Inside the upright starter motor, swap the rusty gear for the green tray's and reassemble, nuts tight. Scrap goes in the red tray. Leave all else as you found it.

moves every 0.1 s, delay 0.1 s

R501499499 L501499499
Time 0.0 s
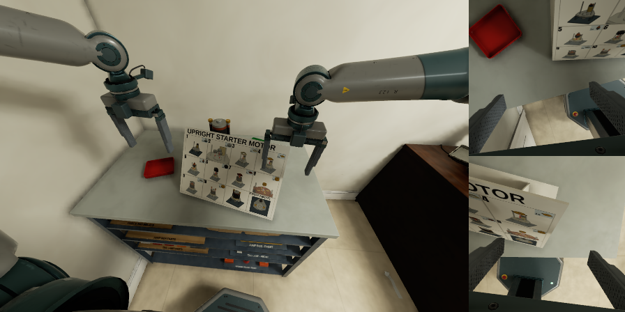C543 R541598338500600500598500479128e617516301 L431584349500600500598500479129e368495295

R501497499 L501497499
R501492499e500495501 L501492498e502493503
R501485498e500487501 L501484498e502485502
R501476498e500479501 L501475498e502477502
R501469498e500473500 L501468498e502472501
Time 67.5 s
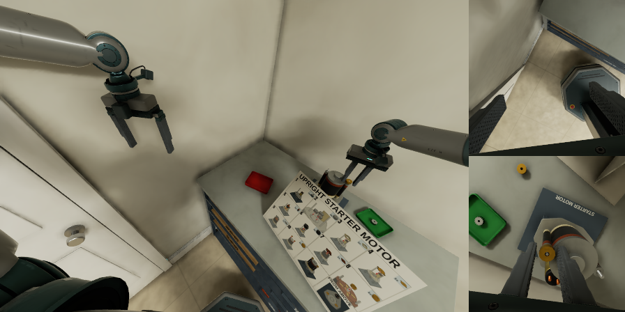C543 R626640357500600500423500564032e649551278 L431584349500600500598500479129e368495295

R499498499500578500500
R500499498500578500500
R500499499500578500500
R500499499500578500500e497495504
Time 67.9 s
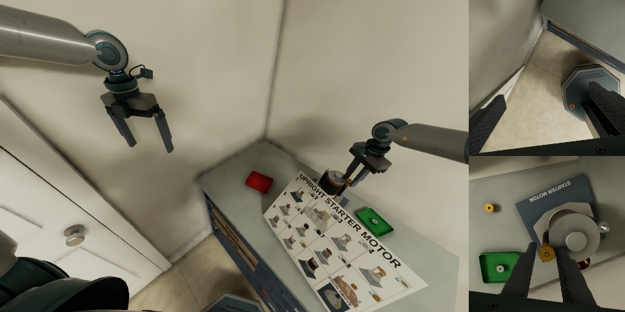C543 R626640357500600500495500600032e649549278 L431583349500600500598500479129e368495295

R500499499500575500500
R499499499500555500500
R499499499500529500468
R499499498500491500500
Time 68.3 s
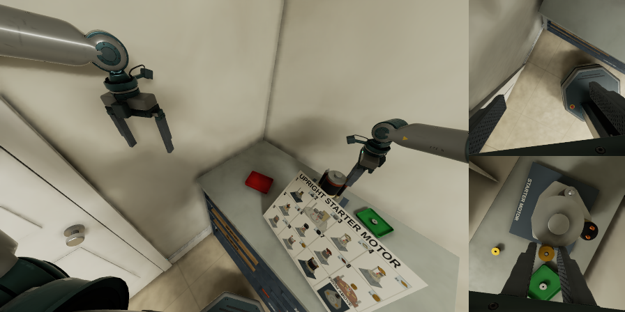C543 R626640357500600500563500578032e648548278 L431583349500600500598500479129e368495295

R500499499500459500500
R500499499500437500500
R500499499500427500500
R500499499500423500500e498502503
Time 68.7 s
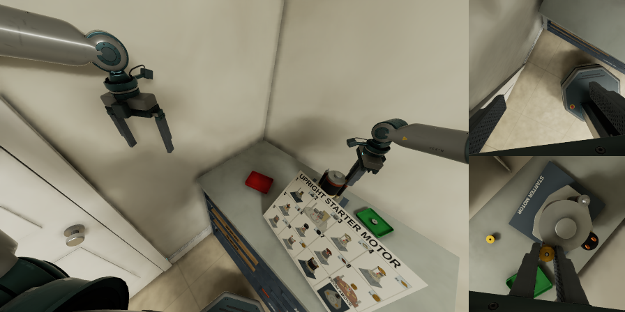C543 R626640357500600500529500596021e648548278 L431583349500600500598500479129e368495295

R500499499500423500500
R500499499500422500500
R500499499500422500500
R500499499500422500500
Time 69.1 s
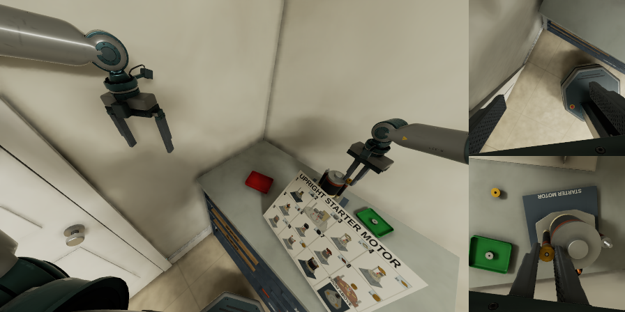C543 R626639357500600500450500586021e648549278 L431583349500600500598500479129e368495295

R500499499500422500500
R500499499500422500500e499503501
R500499499500422500500
R500499499501422500500
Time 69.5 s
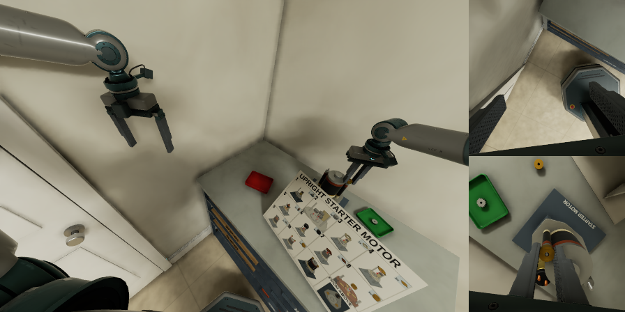C543 R626640357500600500402500521021e649551278 L431583349500600500598500479129e368495295

R500499499501422500500e499502502
R500499499500421500500
R500499499500421500500
R500499499500422500500
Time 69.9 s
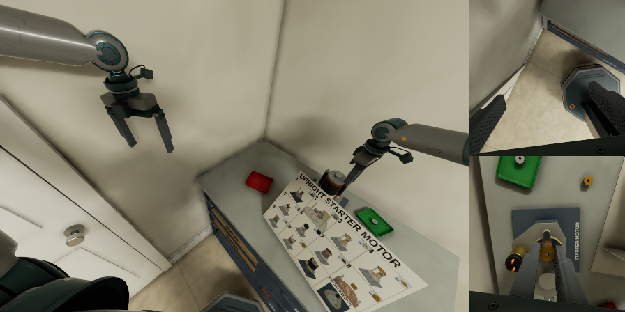C543 R626639357500600500419500441021e649551278 L431583349500600500598500479129e368495295

R500499499500422500500e499502501
R500499499500422500500
R500499499500422500500
R500499499500422500500
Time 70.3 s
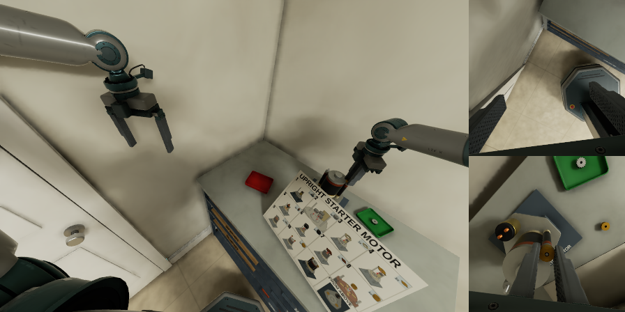C543 R626639357500600500489500401021e649551277 L431583349500600500598500479129e368495295

R500499499500422500500e499502501
R500499499500422500500
R500499499500422500500
R500499499500422500500
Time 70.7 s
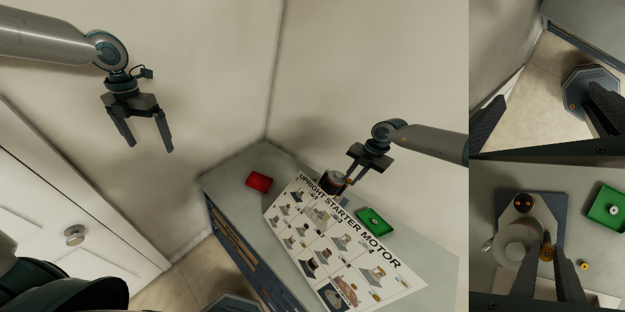C543 R626639357500600500566500425021e649552277 L431583349500600500598500479129e368495295

R500499499500425500500e498501503
R500499499500445500500
R500499498500467500500
hold
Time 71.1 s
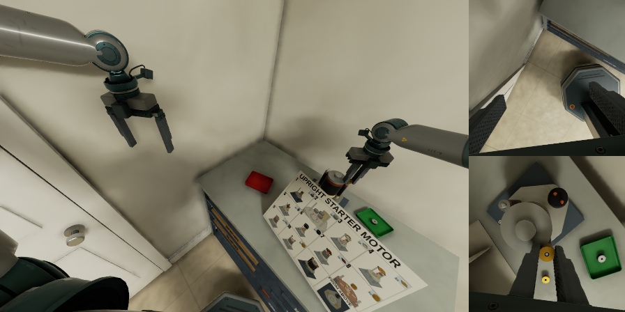C543 R626640357500600500599500488021e649553277 L431584349500600500598500479129e368495295

hold
hold
hold
R500499499500523500511
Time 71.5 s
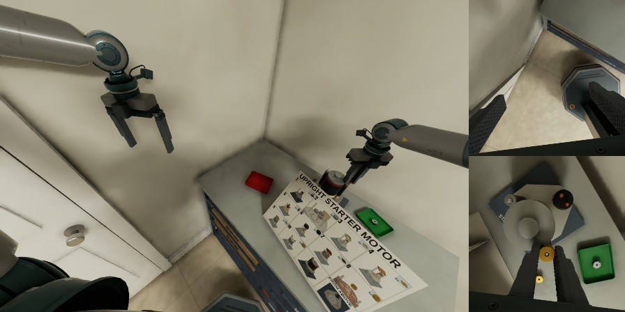C543 R626640357500600500600500495021e649553277 L431584349500600500598500479129e368495295

R500499499500546500500
R500499499500566500500
R500499499500574500500e497499505
R500499499500577500500
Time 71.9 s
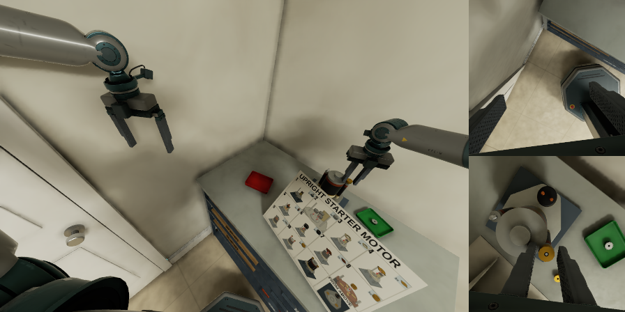C543 R626640357500600500588500452032e649553277 L431584349500600500598500479129e368495295

R499499499500578500500
R499499499500578500500
R499499499500578500500e498499502
R500499499500578500500
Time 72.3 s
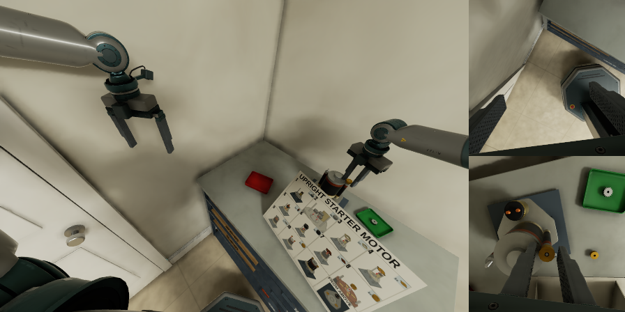C543 R626640357500600500524500403032e649553277 L431584349500600500598500479129e368495295

R500499499500578500500
R500499498500578500500e498496502
R500499498501578500500
R500499499501578500500
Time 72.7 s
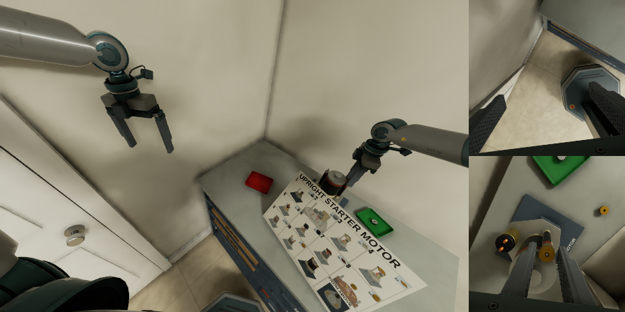C543 R626640357500600499444499417032e649552278 L431584349500600500598500479129e368494295

R500498499500578500500
R500499499500578500500
R500499499500578500500e497497505
R499499499500578500500
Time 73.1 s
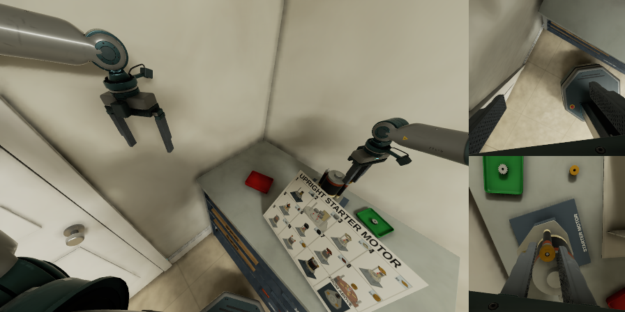C543 R626639357500600500401500486032e649550277 L431583349500600500598500479129e368494295

R499499499500578500500
R499499498500578500500
R500499498500578500500
R500499498500578500500e498498503
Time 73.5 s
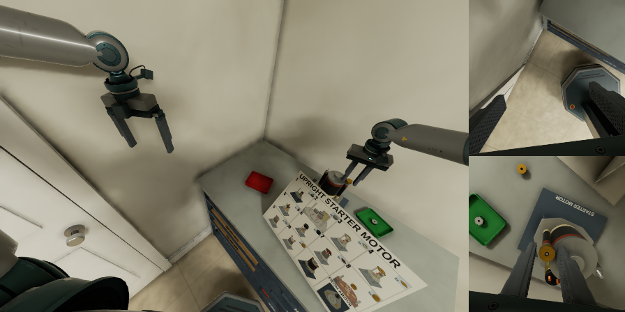C543 R626640357500600500423500564032e649550278 L431584349500600500598500479129e368495295

R500499499500579500500
R499499499500579500500
R499499499500578500500e497495504
R500499499500578500500
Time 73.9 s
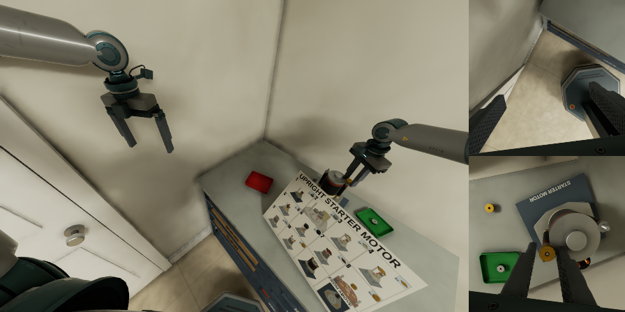C543 R626640357500600500496500600032e649549278 L431584349500600500598500479129e368495295

R500498499500574500500
R500499499500555500500
R500499499500529500468
R500499499500491500500
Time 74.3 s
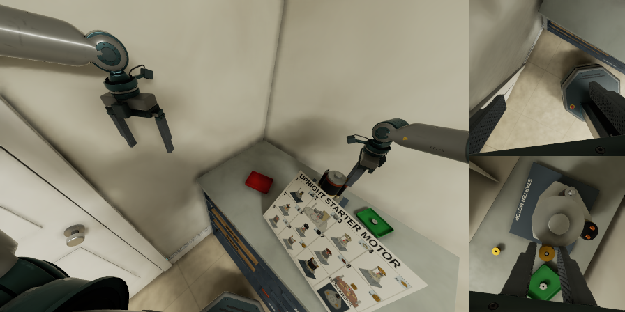C543 R626639357500600500563500578032e648548278 L431584349500600500598500479129e368495295

R500499499500459500500
R500499499500437500500
R500499499500427500500e498501503
R500499499500423500500
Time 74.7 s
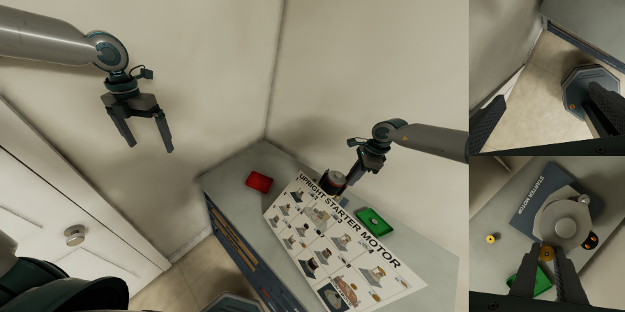C543 R626639357500600500529500596022e648549278 L431584349500600500598500479129e368495295

R500499499500422500500
R500499499500422500500
R500499499500422500500
R500499499500422500500
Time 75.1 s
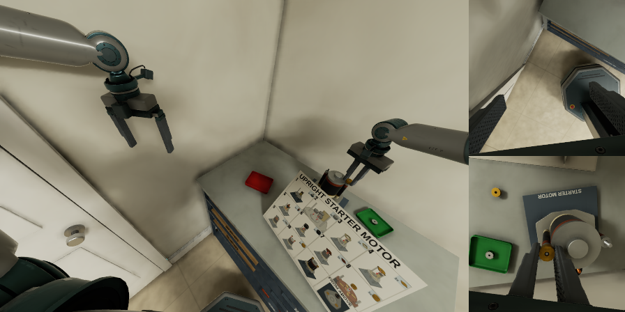C543 R626640357500600500449500586022e648549278 L431584349500600500598500479129e368495295

R500499498501422500500e499502502
R500499498501422500500
R500499498501422500500
R500499498500422500500
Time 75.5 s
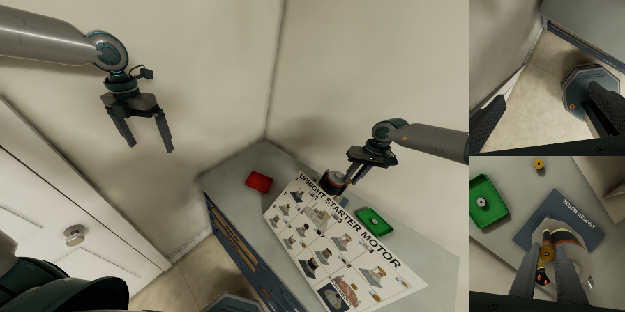C543 R626639357500600500402500521022e649550278 L431583349500600500598500479129e368494295

R500499498500422500500
R500499498500422500500e498504504
R500499498500422500500
R500499499500422500500
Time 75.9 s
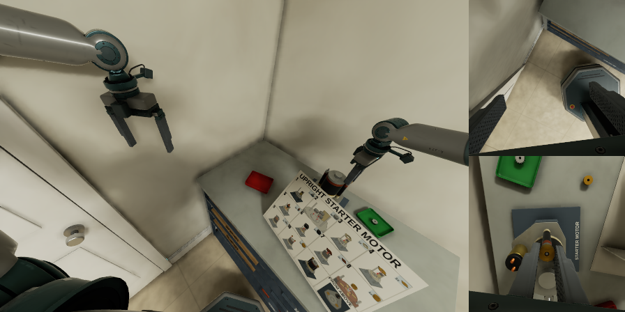C543 R626639357500600500419500442022e649551277 L431583349500600500598500479129e368495295

R500499499500422500500e498503503
R500499499501422500500
R500499499501421500500
R500499499501421500500e499500501
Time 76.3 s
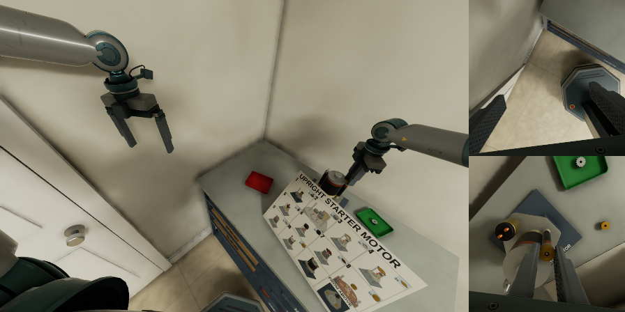C543 R626639357500600500489500401022e649552277 L431584349500600500598500479129e368495295

R500499499500422500500
R500499499500422500500
R500499499500422500500
R500499499500422500500
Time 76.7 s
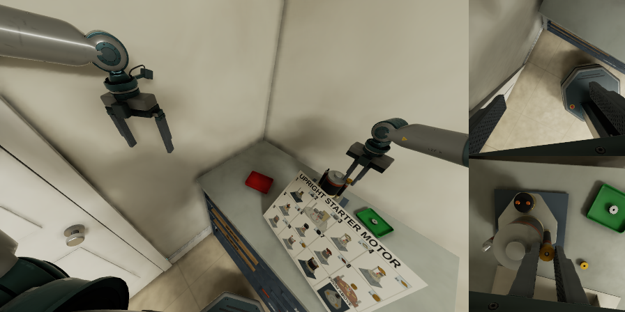C543 R626639357500600500566500425022e649552277 L431584349500600500598500479129e368495295

R500499499500426500500
R500499499500445500500e498501503
R500499499500467500500
hold
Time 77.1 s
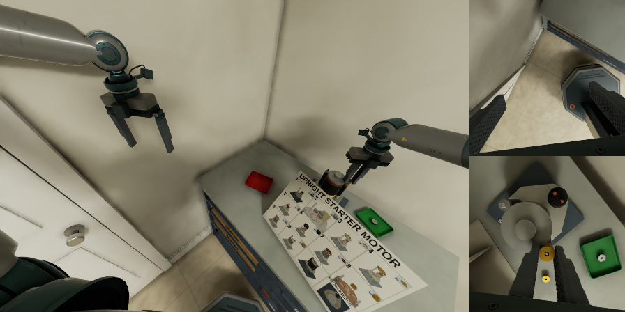C543 R626639357500600500599500488022e649553277 L431584349500600500598500479129e368495295

hold
hold
hold
R500499499500523500510
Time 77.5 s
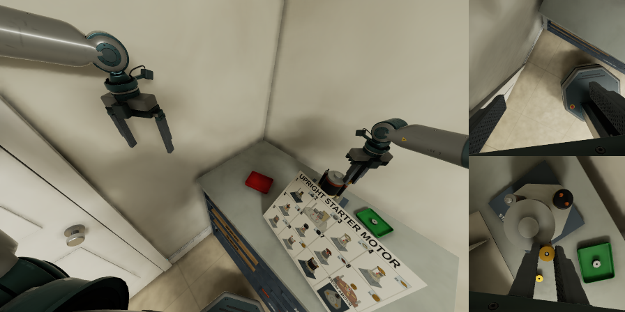C543 R626640357500600500600500495022e649553277 L431584349500600500598500479129e368495295

R500499499500546500500
R500499499500566500500
R500499498500574500500e498499503
R500499498500577500500
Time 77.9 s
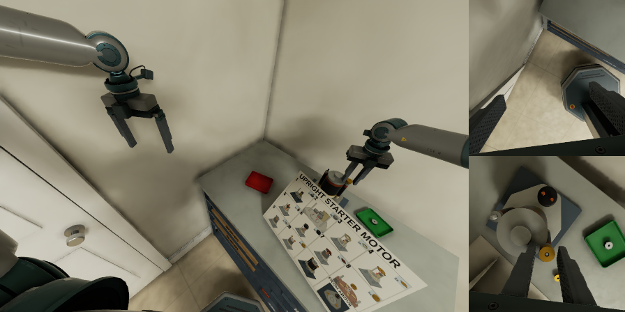C543 R626639357500600500588500452032e649553277 L431584349500600500598500479129e368495295

R500499498500578500500
R499499499501578500500e498497503
R499499499501578500500
R499499499500578500500
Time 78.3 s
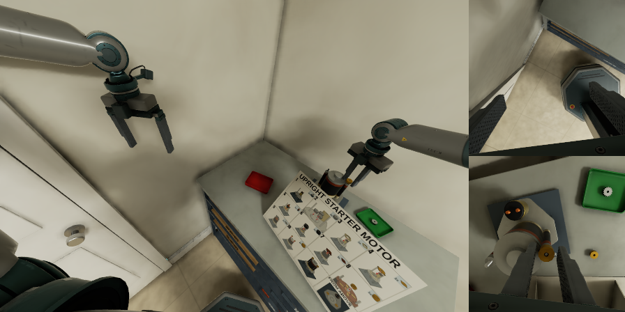C543 R626639357500600500524500403032e649552277 L431584349500600500598500479129e368495295

R500499499500578500500
R500499499500578500500
R500499499500578500500e498496502
R500499499500578500500
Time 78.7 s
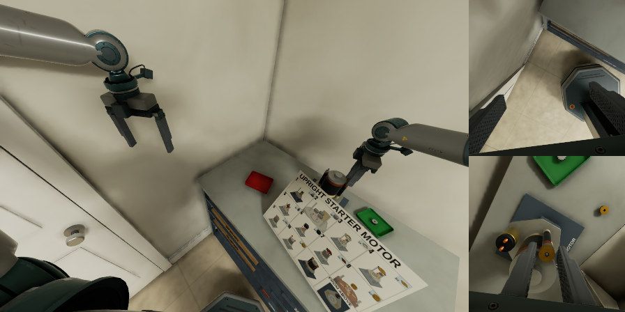C543 R626639357500600500444500417032e649551277 L431583349500600500598500479129e368495295

R500499499500578500500
R500499499500578500500
R499499499500578500500
R499499499500578500500
